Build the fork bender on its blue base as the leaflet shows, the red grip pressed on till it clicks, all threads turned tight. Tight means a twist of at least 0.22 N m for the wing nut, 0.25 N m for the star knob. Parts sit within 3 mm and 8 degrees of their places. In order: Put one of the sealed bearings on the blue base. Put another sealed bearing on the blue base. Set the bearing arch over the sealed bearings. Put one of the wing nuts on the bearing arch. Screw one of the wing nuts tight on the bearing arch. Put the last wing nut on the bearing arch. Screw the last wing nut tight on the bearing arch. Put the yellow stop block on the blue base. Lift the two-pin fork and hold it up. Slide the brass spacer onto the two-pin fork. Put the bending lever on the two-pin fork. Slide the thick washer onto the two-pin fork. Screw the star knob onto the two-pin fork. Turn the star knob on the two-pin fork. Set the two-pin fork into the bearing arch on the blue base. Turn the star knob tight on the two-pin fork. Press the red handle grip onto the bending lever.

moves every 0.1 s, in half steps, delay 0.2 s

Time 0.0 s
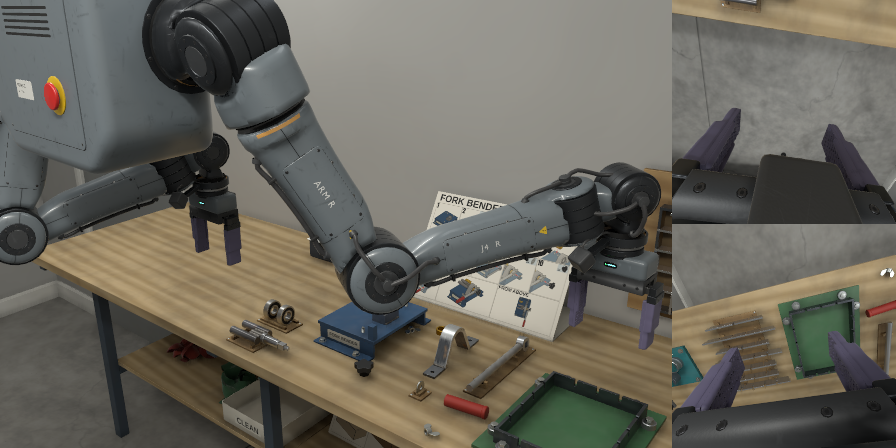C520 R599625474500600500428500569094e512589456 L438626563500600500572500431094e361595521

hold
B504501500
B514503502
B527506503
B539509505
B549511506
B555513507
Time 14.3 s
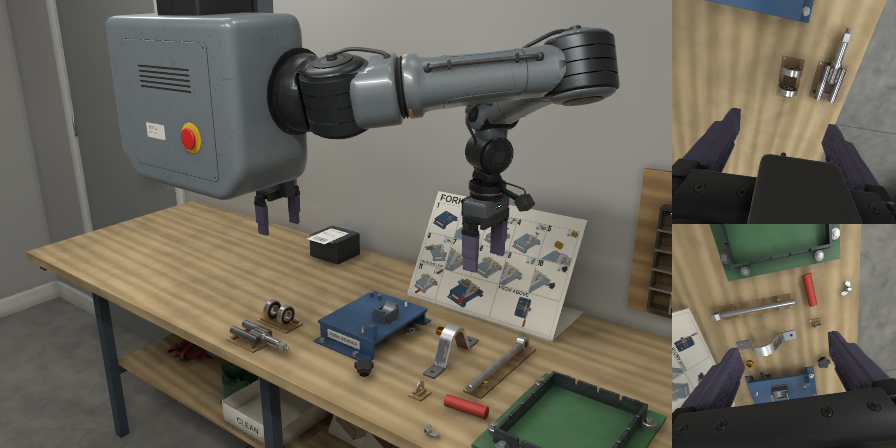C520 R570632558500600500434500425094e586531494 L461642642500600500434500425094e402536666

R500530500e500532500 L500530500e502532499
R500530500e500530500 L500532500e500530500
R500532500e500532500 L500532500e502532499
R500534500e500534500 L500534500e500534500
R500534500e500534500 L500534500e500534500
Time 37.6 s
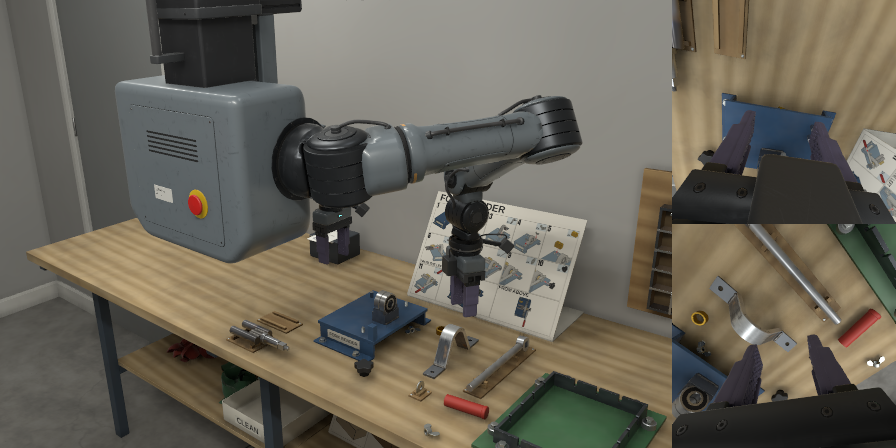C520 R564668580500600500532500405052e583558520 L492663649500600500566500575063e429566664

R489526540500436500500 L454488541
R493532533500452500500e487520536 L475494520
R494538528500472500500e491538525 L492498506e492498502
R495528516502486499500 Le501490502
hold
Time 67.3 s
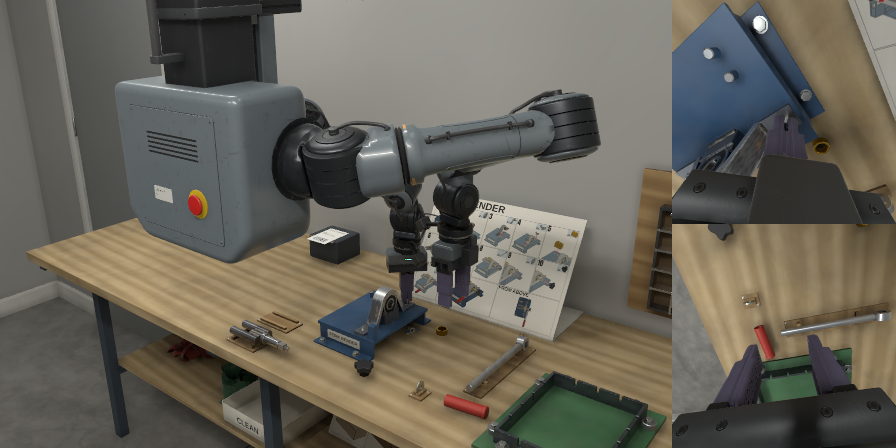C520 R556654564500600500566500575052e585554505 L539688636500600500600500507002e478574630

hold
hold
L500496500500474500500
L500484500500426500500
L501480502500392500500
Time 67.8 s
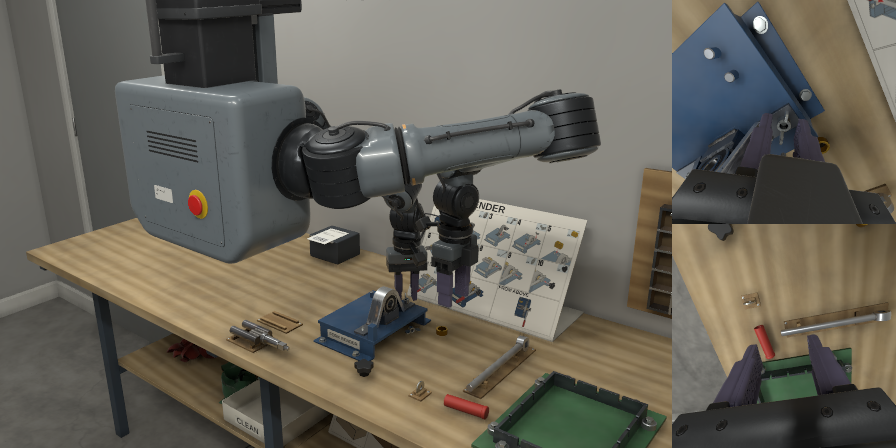C520 R556654564500600500566499575052e585554505 L539688636500600500600500507027e478574630

L499490503500382500500
L497500499500382500500
L500502500500382500500
L500500500500384500500
L500500500500382500500
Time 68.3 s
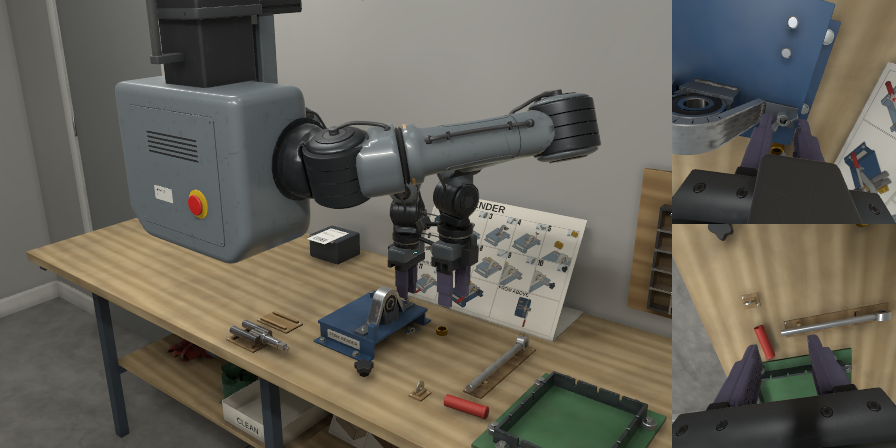C520 R556654564500600500566500575052e585554505 L539685636500600500553500585027e474579634

L500500500500382500500
L500500500500382500500
L500500500500382500500
L500502500500382500500
L500502500500382500500
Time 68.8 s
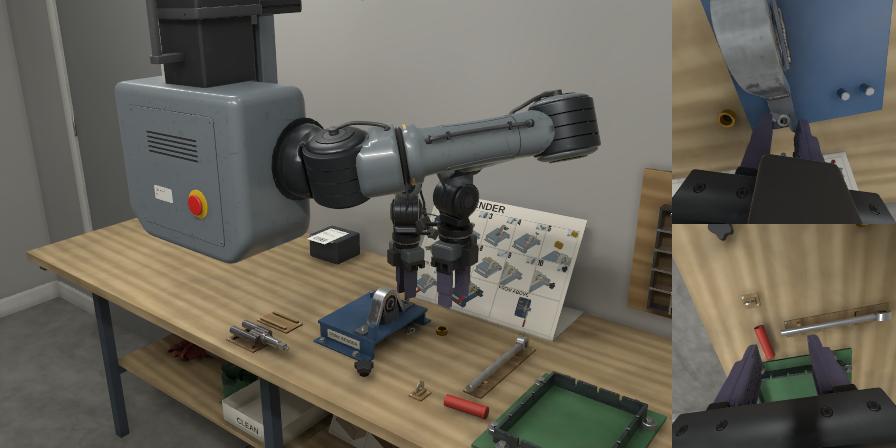C520 R556654564500600500566500575052e585554505 L539685636500600500447500585027e472586635

L500500500500384500500
L500500500500384500500
L500500500500382500500
L502500499500382500500
L500500500500382500500
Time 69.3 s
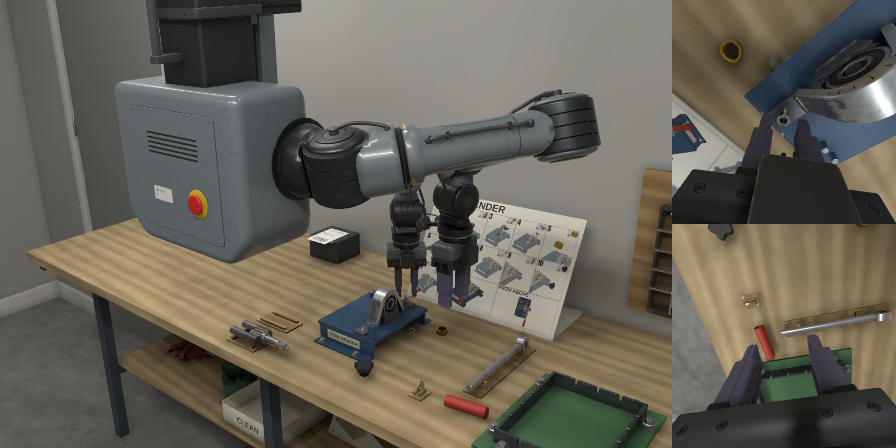C520 R556654565500600500566500575052e585554505 L539685636500600500401500490027e470593634

L500500500500382500500
L500500500498382501500
L500500500500382500500
L500500500500382500500
L499500498500382500500
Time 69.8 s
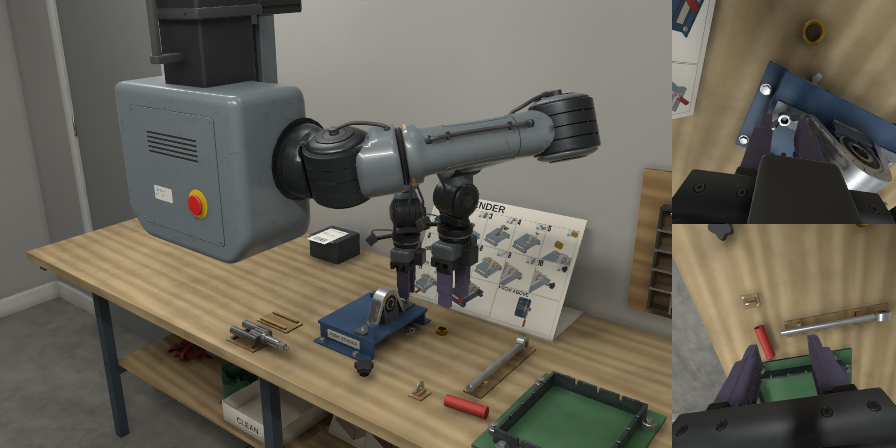C520 R556654565500600500566500575052e585554505 L539685636500600500467500406027e469598632

L500500500500382500500
L500502500500384500500
L500500500500384500500
L500506500500408500473
L500518500500456500500
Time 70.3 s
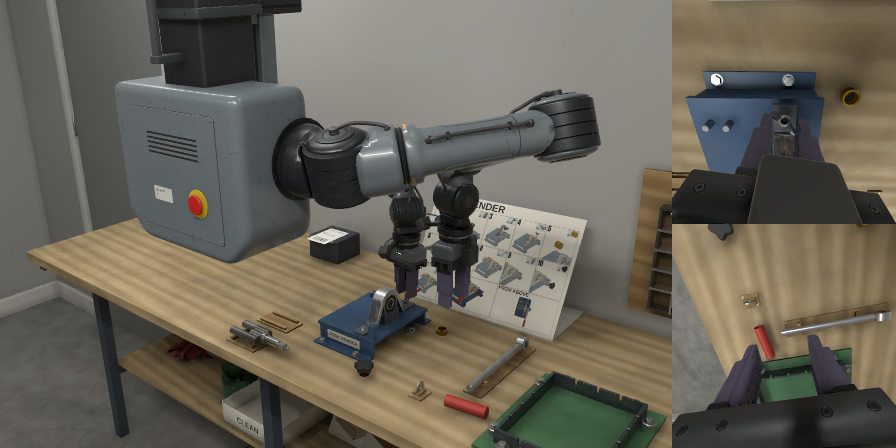C520 R556654564500600500566500575052e585554505 L539685636500600500571500429027e468602630

L500520500500516500500
L500510500500574500500
L500502500500608500500
L500500500500618500500
L500500500500618500500
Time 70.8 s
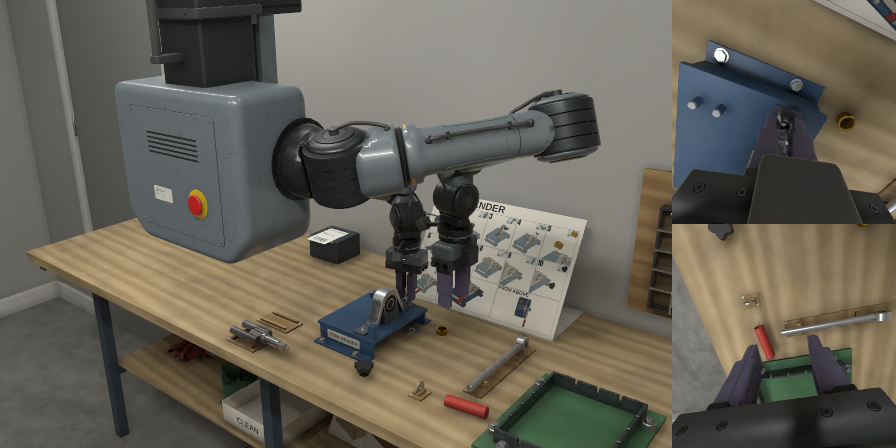C520 R556654564500600500566500575052e585554505 L539688636500600500581500441009e468604628

L500500500500618500500
L500500500500618500500e505478509
L500500500500618500500
L500500500500618500500
L500500500502618499500
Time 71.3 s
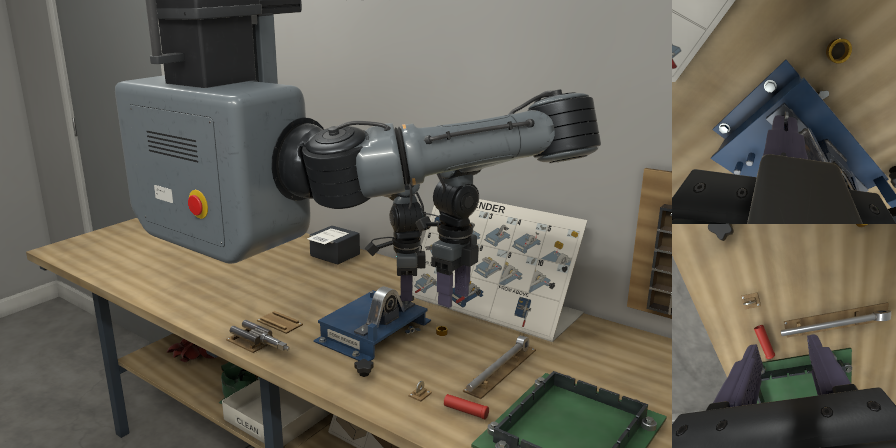C520 R556654565500600500566500575052e585554505 L539688636500600500482500402002e469599630

L500500500502618499500
L500500500500618500500
L500500500500618500500
L500500500500618500500
L500500500500618500500
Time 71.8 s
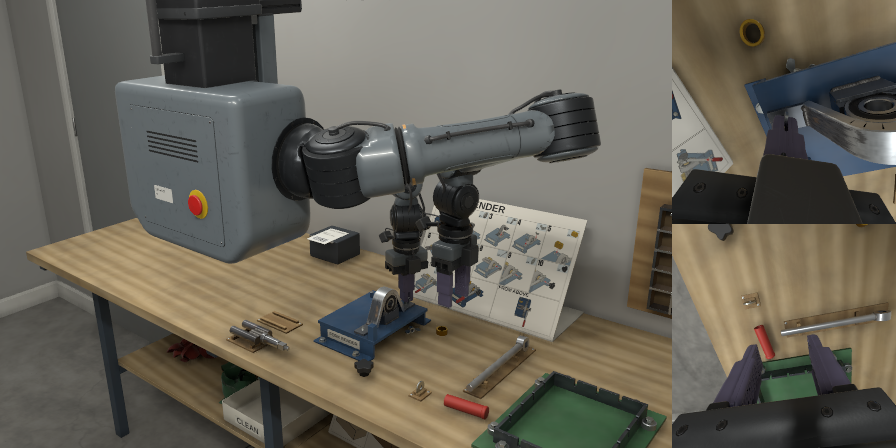C520 R556654564500600500566500575052e585554505 L539688636500600500404500474002e470595632

L500500500500618500500
L500500500500618500500
L500500500500618500500
L500500500500618500500
L500500500500618500500e511468499
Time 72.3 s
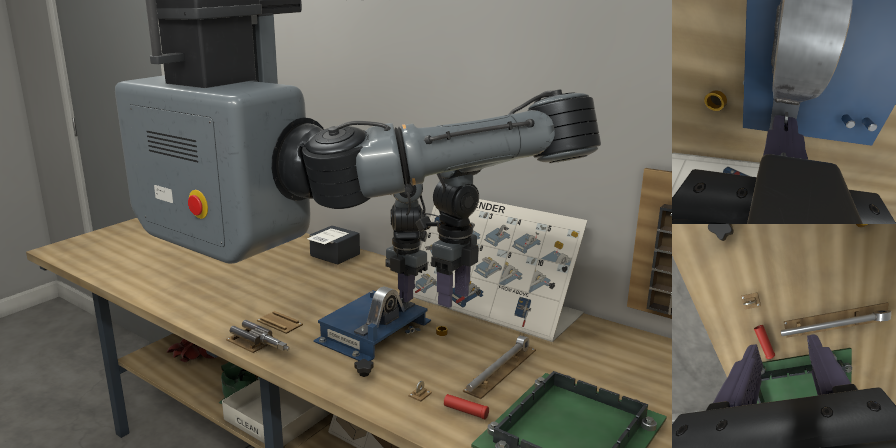C520 R556654564500600500566500575052e585554505 L539688636500600500434500576002e472589633

L500500500500618500500
L500500500500618500500
L500500500500618500500
L500500500500618500500
L500500500500616500500e506478494
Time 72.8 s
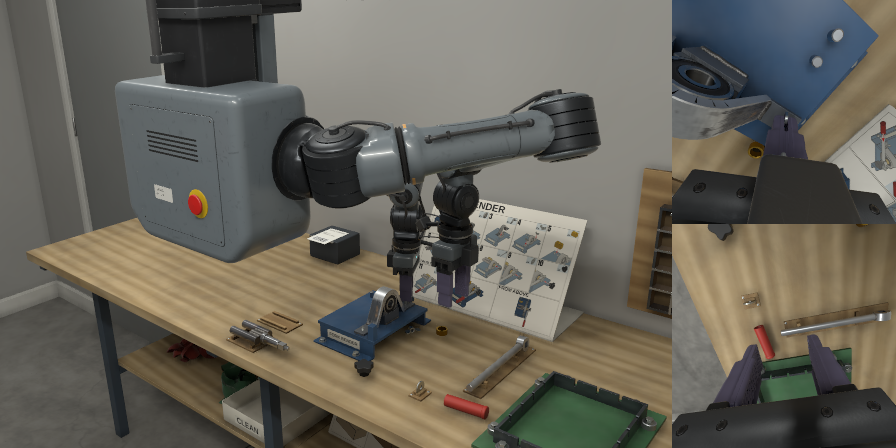C520 R556654565500600500566499575052e585554505 L539688636500600500540500592002e475581632

L500500500500618500500
L500500500500592500500
L500500500500542500500
L500500500500510500500
hold
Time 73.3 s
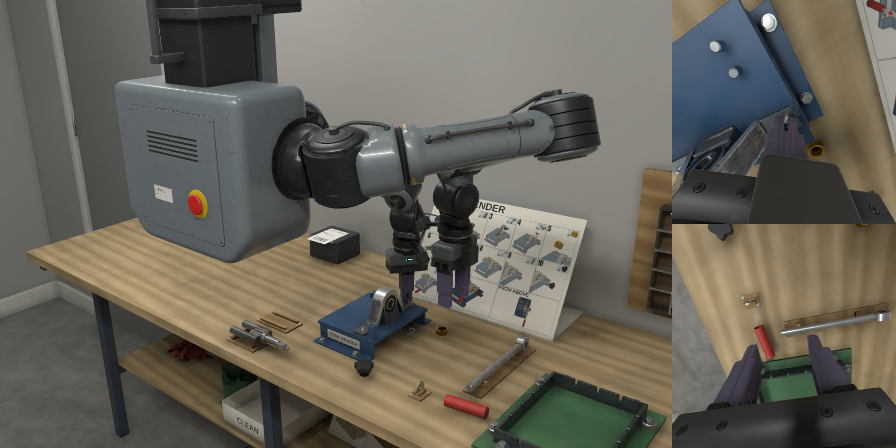C520 R556654564500600500566500575052e585554505 L539688636500600500599500511002e477575631

hold
L500500500500500500525
hold
hold
hold
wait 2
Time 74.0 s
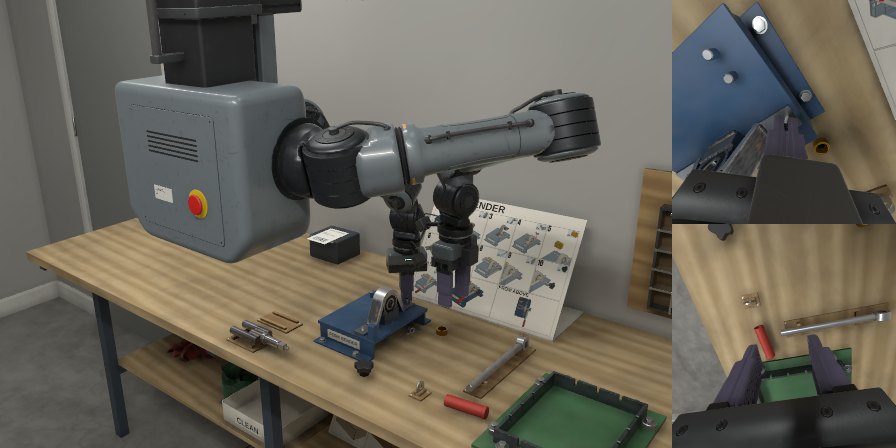C520 R556654564500600500566500575052e585554505 L539688636500600500600500507005e478574630

hold
hold
L500494500500472500500
L500482500500424500500e484520517
L500480500500392500500e479530520
L499490503500384500500
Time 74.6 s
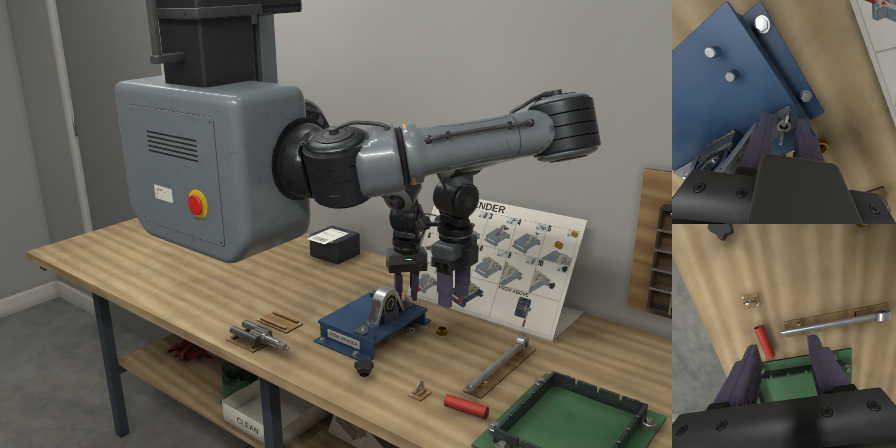C520 R556654564500600500566500575052e585554505 L539688636500600500599500515027e477575631

L498500501500384500500
L500502500500382500500
L500500500500382500500
L500500500500382500500
L500500500500384500500
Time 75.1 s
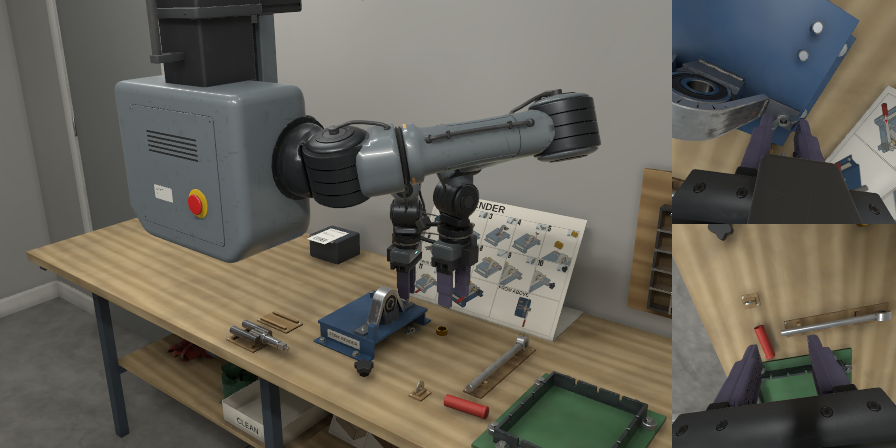C520 R556654564500600500566500575052e585554505 L539685636500600500534500594027e473583634

L500500500500382500500
L500500500500382500500
L500502500500382500500
L500502500500382500500
L500500500500382500500
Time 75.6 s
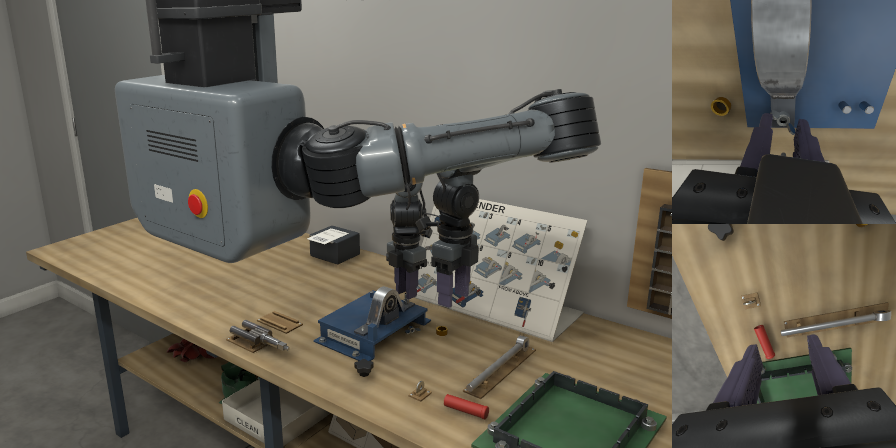C520 R556654564500600500566500575052e585554505 L539685636500600500430500571027e471590634

L500500500500382500500
L500500500500384500500
L500500500500384500500
L500500500500382500500
L500500500500382500500
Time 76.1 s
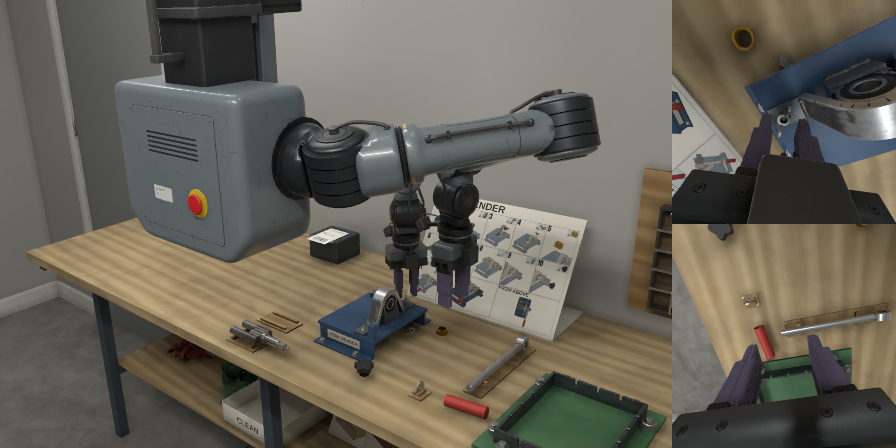C520 R556654564500600500566500575052e585554505 L539685636500600500405500468027e469595633

L501500497500382500500e500510496
L500500500500382500500
L500500500500382500500
L500502500500382500500
L500500500500382500500
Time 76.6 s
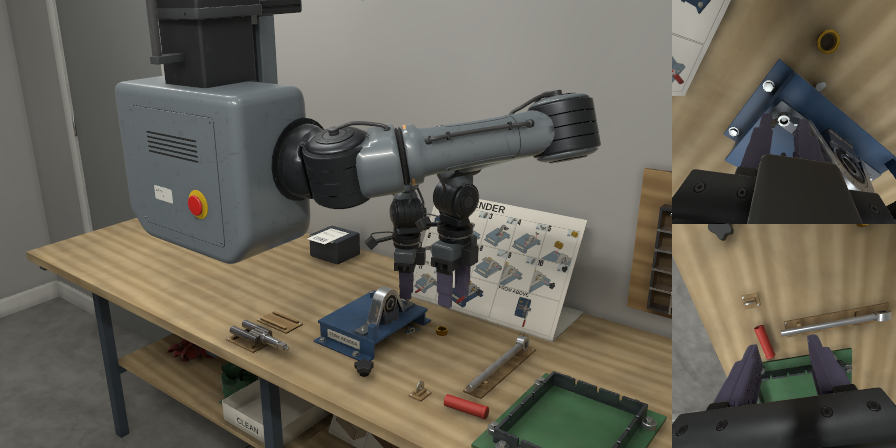C520 R556654564500600500566500575052e585554505 L539685636500600501488501401027e469599631

L500500500500382500500
L500500500500382500500
L499506498500410500473
L500518500500456500500
L500520500499516498500
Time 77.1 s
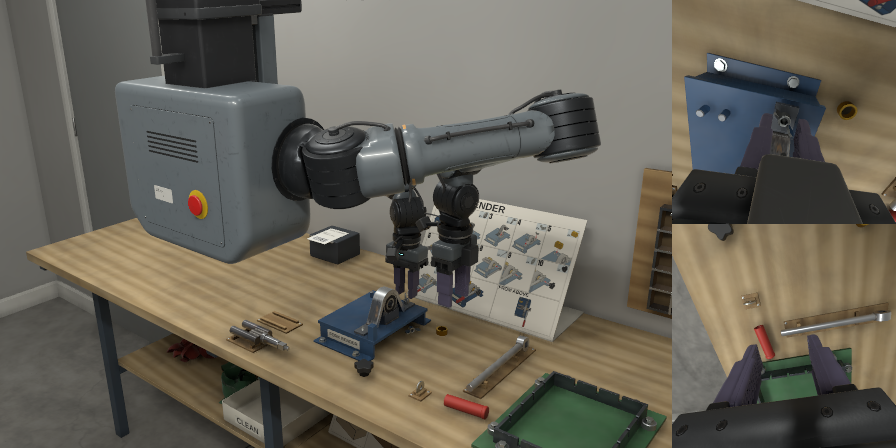C520 R556654565500600500566499575052e585554505 L539685636499600500585501447027e468603629

L500510500500574500500
L500502500500608500500
L501500502500618500500
L500500500500618500500
L500500500500618500500
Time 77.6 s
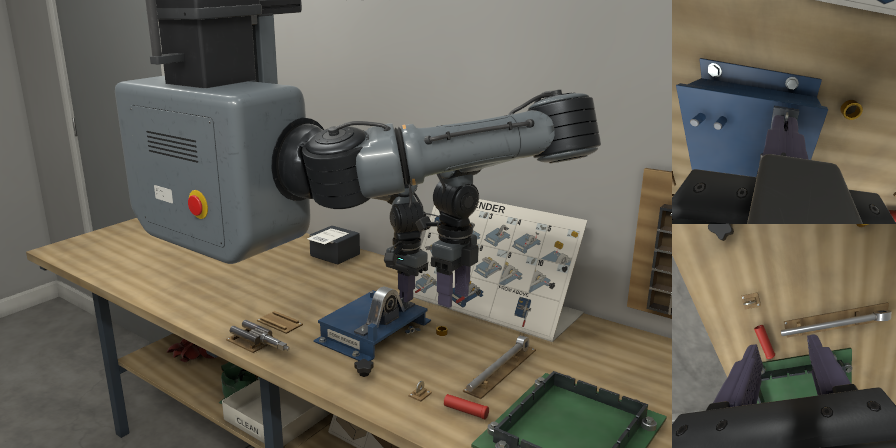C520 R556654564500600500566499575052e585554505 L539688636500600500566500425003e469603629

L500500500500618500500
L500500500500618500500e502478508
L500500500500618500500
L500500500500618500500
L500500500500618500500
